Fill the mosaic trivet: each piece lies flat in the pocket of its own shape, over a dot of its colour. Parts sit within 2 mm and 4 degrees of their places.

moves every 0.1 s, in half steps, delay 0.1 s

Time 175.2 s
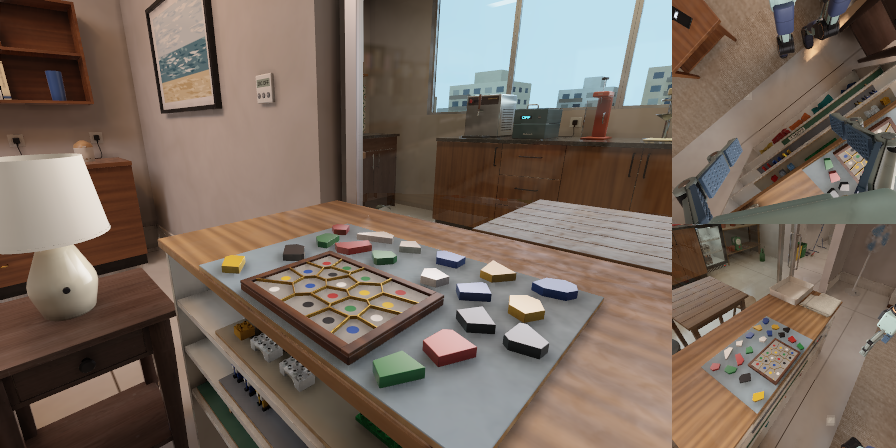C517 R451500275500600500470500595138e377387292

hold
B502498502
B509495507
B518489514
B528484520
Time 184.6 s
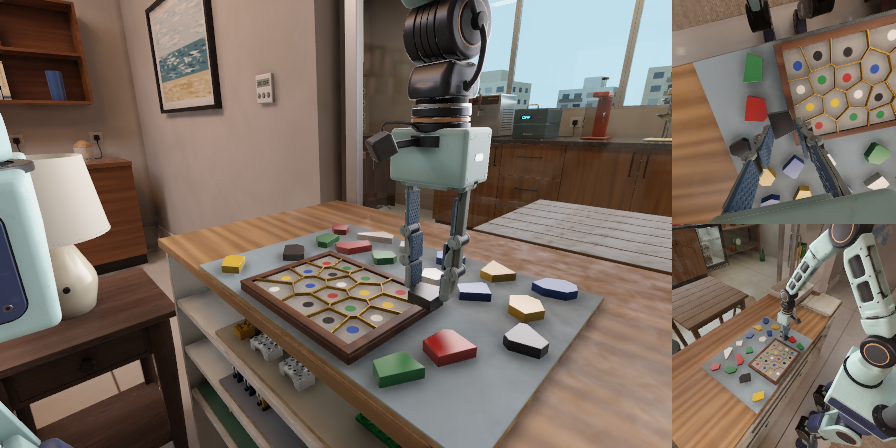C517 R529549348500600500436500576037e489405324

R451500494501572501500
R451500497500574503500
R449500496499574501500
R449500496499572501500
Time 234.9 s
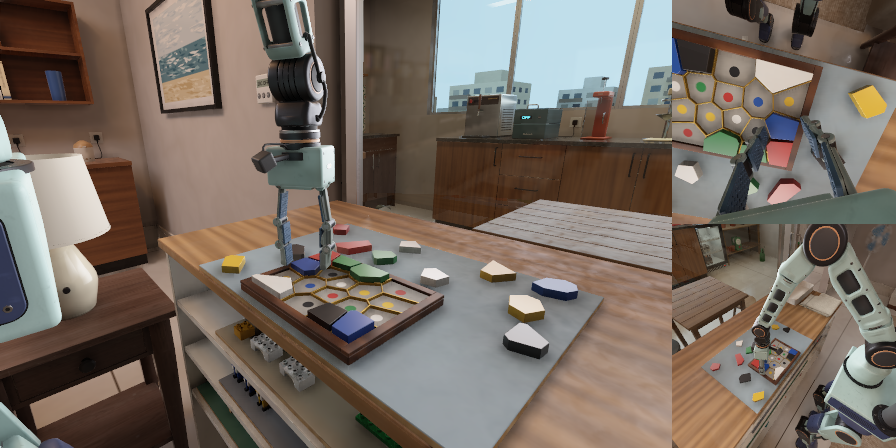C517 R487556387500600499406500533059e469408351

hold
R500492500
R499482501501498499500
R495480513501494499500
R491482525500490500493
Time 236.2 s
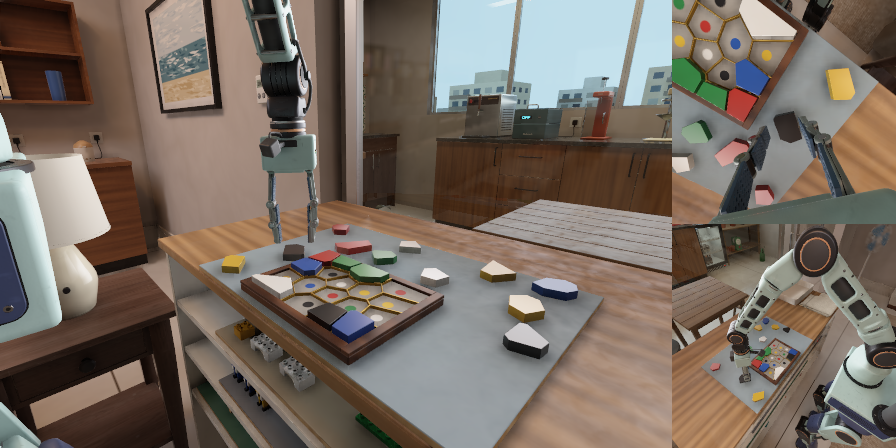C517 R480553411501600500400501498053e465412358

R497502511
R500500503
hold
hold
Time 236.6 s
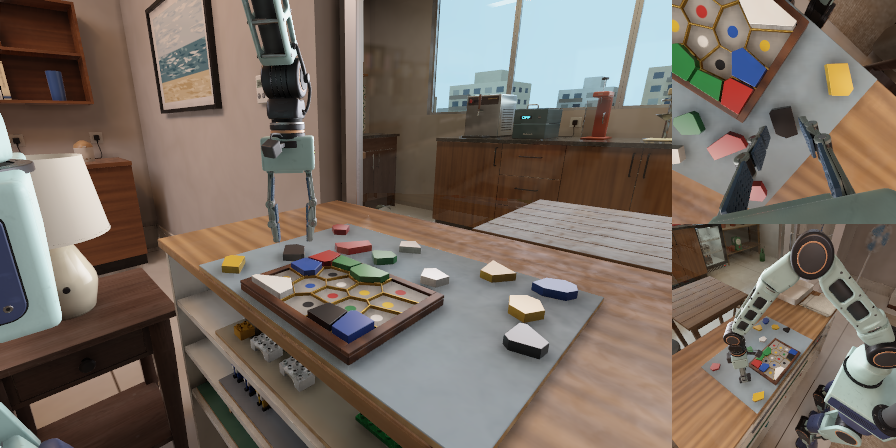C517 R479553413500600500400500495053e466414360

hold
R500510500
R500522500
R500526500
R500524500
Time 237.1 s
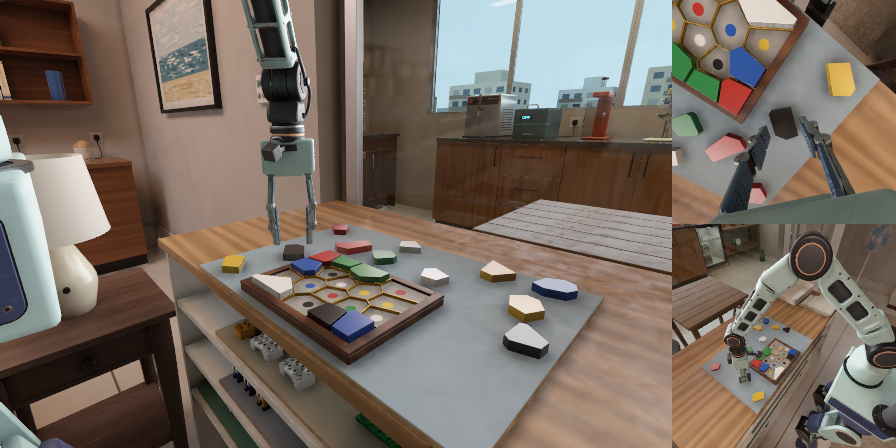C517 R479555413500600500400500495052e466415361

R500516500
R500508500501500499479
hold
hold
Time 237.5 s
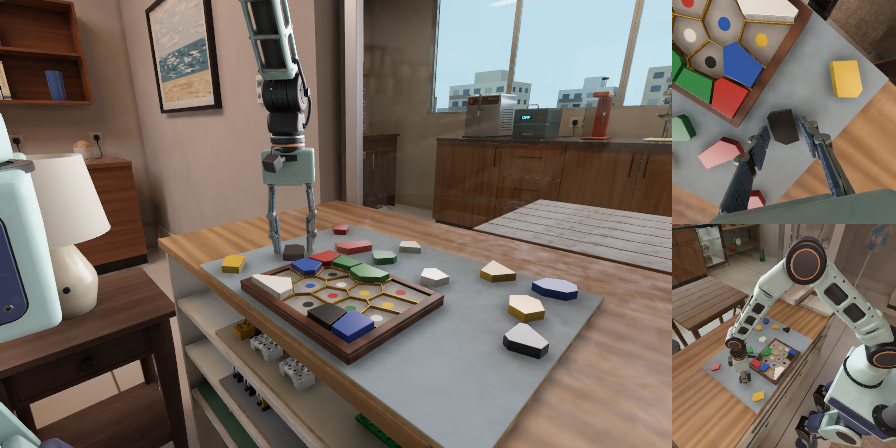C517 R479559413500600500400500495050e466417362

R500500500
hold
hold
R500492500
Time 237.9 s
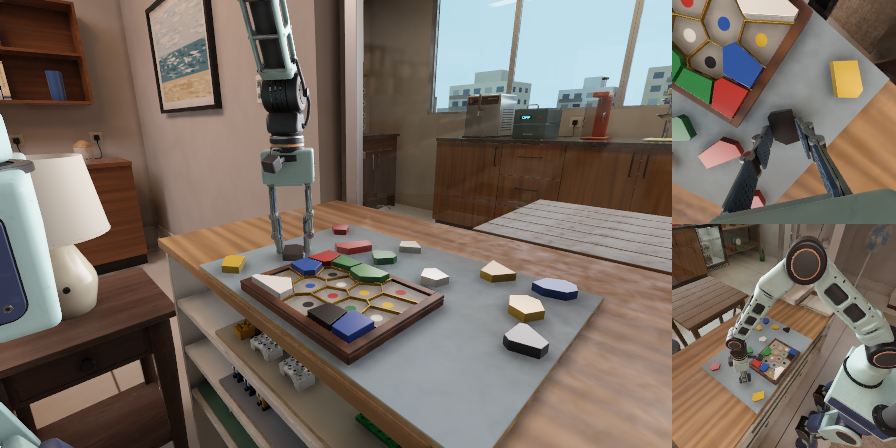C517 R479559413500600501400500495041e466417362

R500482500
R499474499
R499468496499500501500
R503468483497494500500
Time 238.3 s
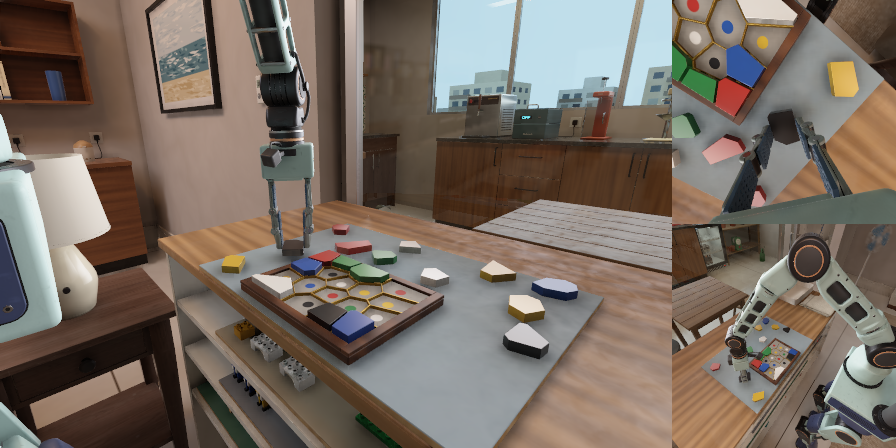C517 R479556413500600501400500495041e466415361

R507472466497488500500
R512480442500480500500
R516488421500472500500
R518496411500468500500
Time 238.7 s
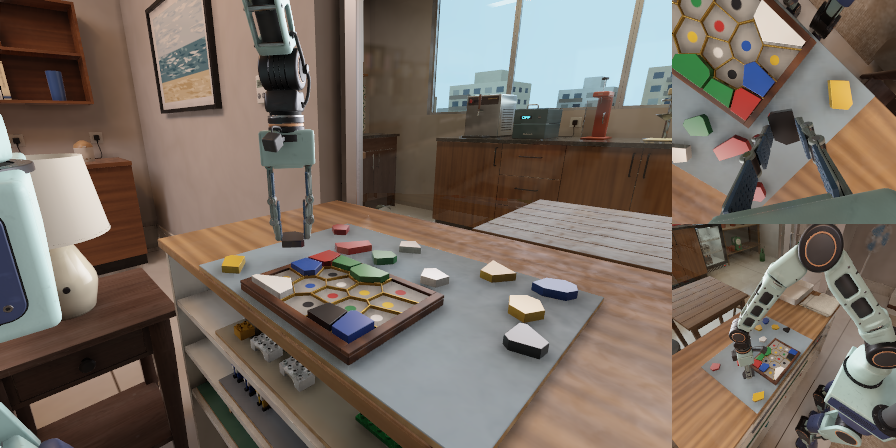C517 R480550405501600500401501487041e466409355

R517500410499468501500
R517500407499468501500
R518498409500468500500
R520500407497468500500
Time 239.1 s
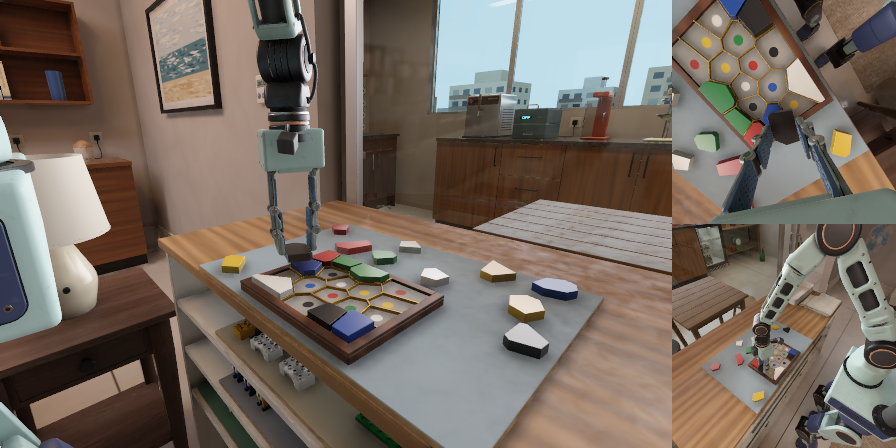C517 R484549386500600500407500463041e471403343

R518502409497468500500
R517504416497470500500
R515504423500472500500
R511506445500480500500
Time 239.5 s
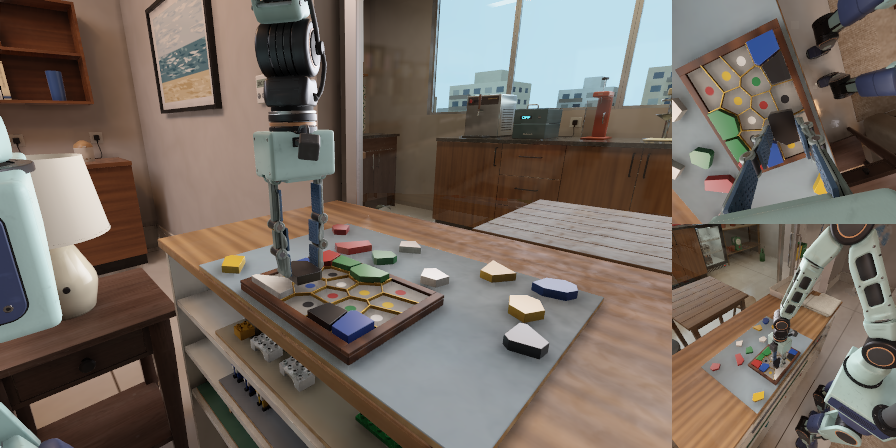C517 R487550366500600500419500442041e475399333

R505508468497490500500
R502508484497496500500
hold
R500502500
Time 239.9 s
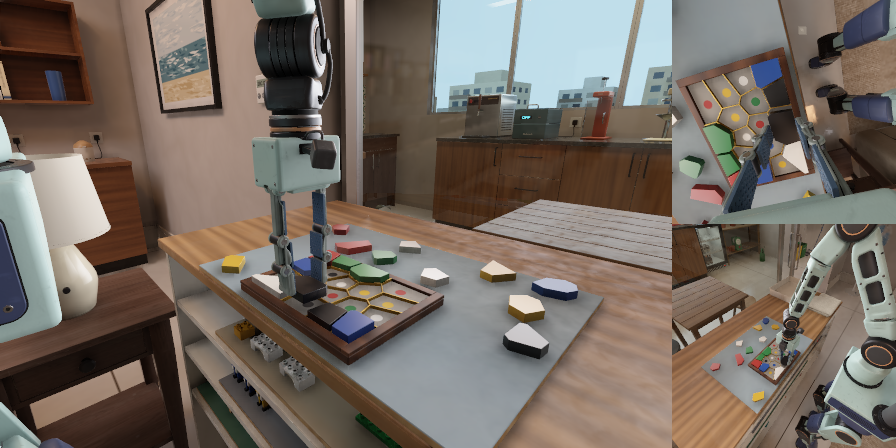C517 R489551357500600500425500434041e477399329

hold
hold
hold
hold
R501504501500498500500
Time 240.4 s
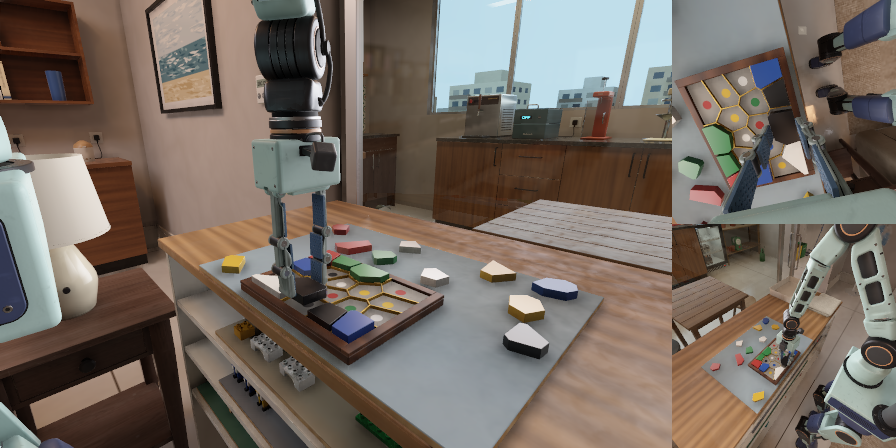C517 R489551357500600500425500434041e477399330

R501508501
R501514501
R500516500
R500516500
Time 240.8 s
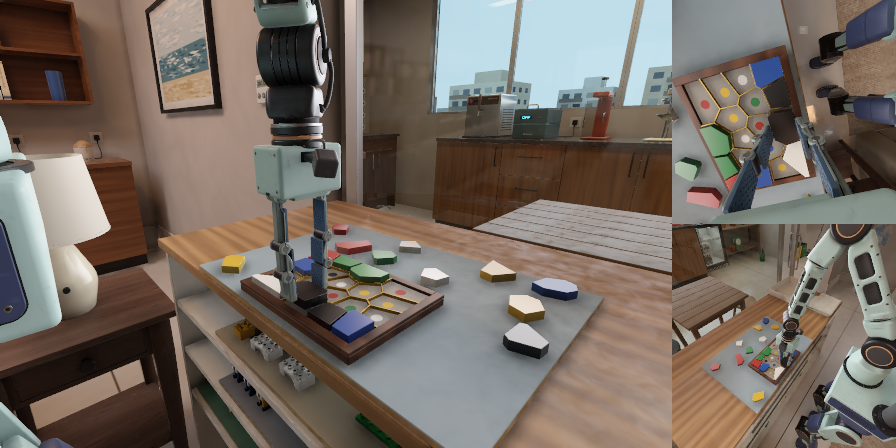C517 R489554358500600500426500433041e478401332

R500512500501500499510
R500506500501500499508
hold
hold
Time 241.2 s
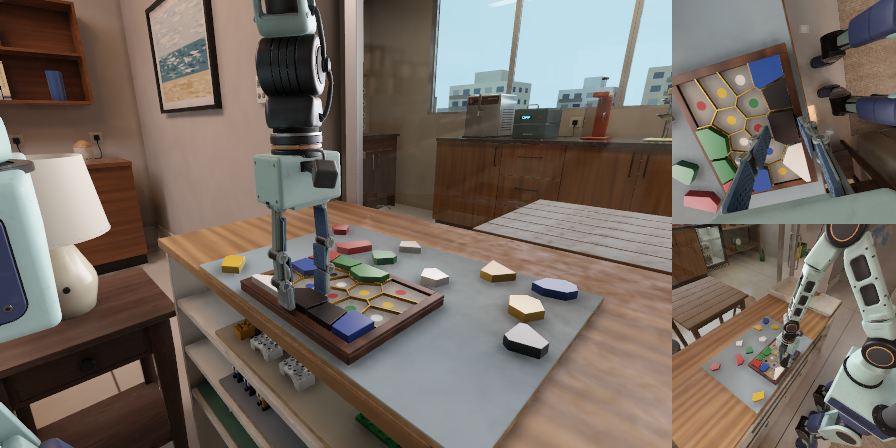C517 R489556358501600500425501433049e478402334

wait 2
R500490500
R500482503
R502480517499498501500
R506482538499494501506
